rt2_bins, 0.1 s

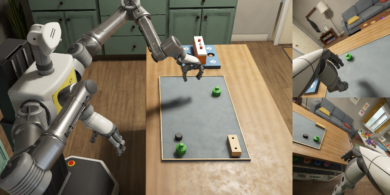R 378 -219 196, 0 0 -100, 98 -21 0, 104, tips 9 -10 133, 25 112 135, 7 113 135, -11 113 131. L 642 357 126, 3 1 -100, -86 -51 -3, 52, tips 13 -17 134, 25 -85 136, 7 -85 135, -11 -44 71. Base. Camera 699 -944 1052, -17 75 -63, 98 21 -2

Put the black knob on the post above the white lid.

0 128 128 128 128 128 128 0 128 128 128 128 128 128 128 128 128 128 128 128 127 109 125 128 129 130 127 128 128 128 128 128 128 128 128 128 128 128 128 128 128 128
